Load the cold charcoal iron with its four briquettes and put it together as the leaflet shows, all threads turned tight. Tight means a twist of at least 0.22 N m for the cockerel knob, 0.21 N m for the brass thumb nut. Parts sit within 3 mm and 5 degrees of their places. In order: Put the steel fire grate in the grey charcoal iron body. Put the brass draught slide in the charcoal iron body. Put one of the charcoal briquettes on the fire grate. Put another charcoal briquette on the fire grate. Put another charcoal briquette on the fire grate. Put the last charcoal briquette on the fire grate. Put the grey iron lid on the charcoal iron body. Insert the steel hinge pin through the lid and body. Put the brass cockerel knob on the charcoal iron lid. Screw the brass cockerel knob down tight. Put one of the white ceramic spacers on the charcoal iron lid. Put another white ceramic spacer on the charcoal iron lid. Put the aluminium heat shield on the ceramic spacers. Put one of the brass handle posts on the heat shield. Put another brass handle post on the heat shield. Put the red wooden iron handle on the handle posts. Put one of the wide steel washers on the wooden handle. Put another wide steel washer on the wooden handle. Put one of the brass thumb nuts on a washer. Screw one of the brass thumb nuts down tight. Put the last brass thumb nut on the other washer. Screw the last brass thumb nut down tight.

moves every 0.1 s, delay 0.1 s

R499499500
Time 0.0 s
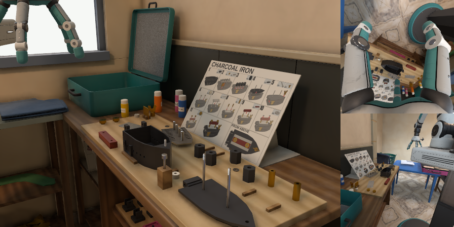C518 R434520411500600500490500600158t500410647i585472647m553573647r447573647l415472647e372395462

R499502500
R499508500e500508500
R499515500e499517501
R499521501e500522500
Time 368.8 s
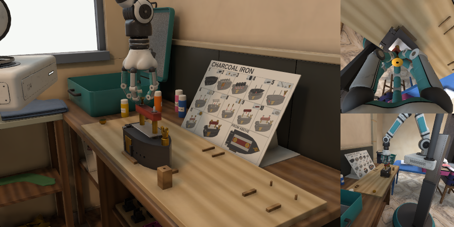C518 R478563486500600499519499402022t500483647i517494646m511516647r488516646l482494646e426422448

R501499498500553499500
R500499498500548500500
R500499498500541500500
R500499498500526500500
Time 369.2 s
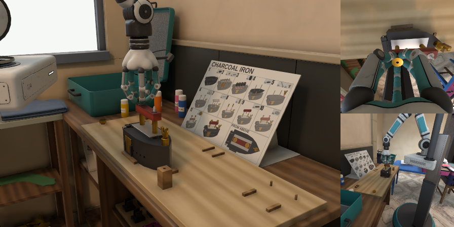C518 R479563485500600499440500420022t500483647i517494646m511516647r488516646l482494646e426422448

hold
R500499498500502499500
hold
R500499498500499500500
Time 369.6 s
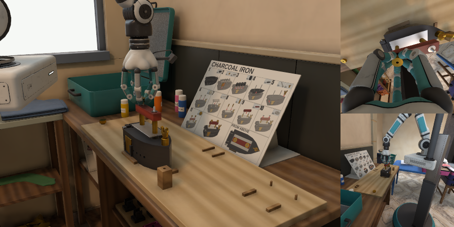C518 R479563485501600499433500426022t500483647i517494646m511516647r488516646l482494646e426422447

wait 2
R499499499
R499499499500500500500
Rt499510495m492489493l512501495
hold
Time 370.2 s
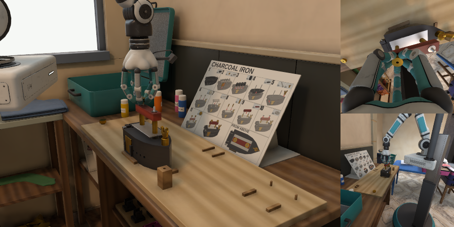C518 R479563485500600499433500426022t500483647i517494646m511516647r488516646l482494647e426422448

Rt499509495i491504495r509491494
R500499498500499500500t499504498i496502498m496495497r504495498l506501498
R500499498500498500500t500499500i499500500m499500500r500499500l500500499
R500500498500497500500i501500500m500501500r500501500l500500499
R500500499500497499500m501501500l499500500
R499500499500488500500t500500499i501500500r500501500
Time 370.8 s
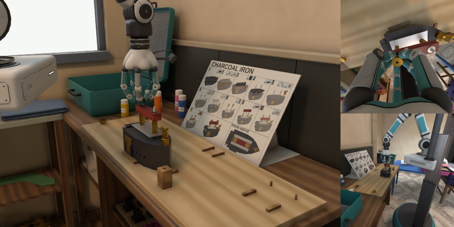C518 R479563485500600499436500423025t500481647i518494647m511517647r486518647l480494647e426422448

R499500499500472500500t500498500i502499500m502501500r500501499l499500500
R499499499500460500500t500494500i505498500m503504500r498504499l496498500
R499499499500453500500t500491500i505498500m503504500r497506499l495498500
R499499499500449500500t500494500i504499500r498504500
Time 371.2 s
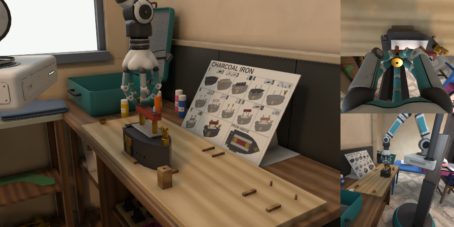C518 R479563485501600499477500403032t500477647i521493646m514519647r485520646l478493647e426422448

R498499499500448500500t500498499r499501500
R498499500500449500500t500501500r501499501l500500499
R499499500499449500500m500500499r501498500
R499499499499449501500
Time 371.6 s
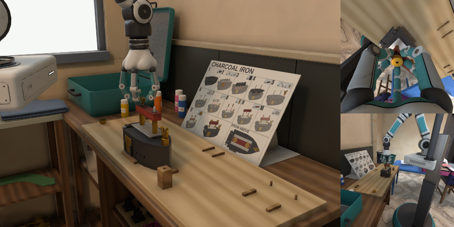C518 R478563485501600500544499410038t500474646i524492647m515522647r484522646l475492647e426422447

R498499498500449501500
R498499498500449500500l500500501
R499499498500448500500
R499499499500448501500
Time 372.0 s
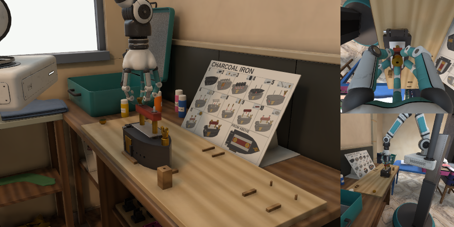C518 R478563485501600499597499477036t500474647i524492647m515521646r484521646l475492647e426421447

R499500499499449500500
R499500498499449500500
R499499498500449501500
R499499498500449501500
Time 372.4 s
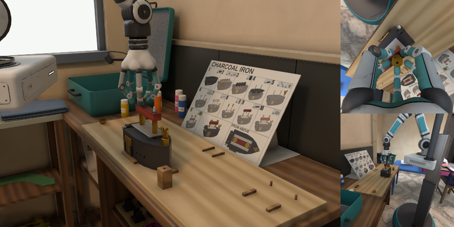C518 R478563485501600499585500553036t500474647i524492647m515521646r484521646l475492647e426422447

R499499498500448500500
R499499498500448500500
R499499498500449500500
R500499499500449500500
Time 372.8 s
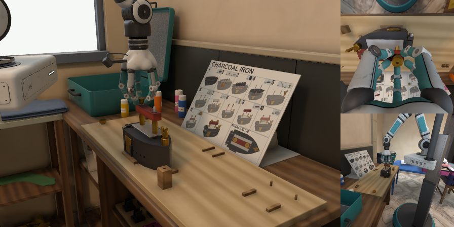C518 R478563485501600500522500598036t500474647i524492647m515521646r484521646l475492647e425421447

R500499499499449500500
R500499499499449500500
R499499499500448500500
R499499499500448500500
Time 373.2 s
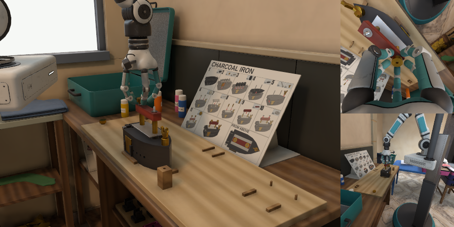C518 R478563485501600499446501584036t500474647i524492647m515521646r484521646l475492647e426421447

R500499499500449500500
R500499499500449500500
R500499499499449500500
R500499499499450500500
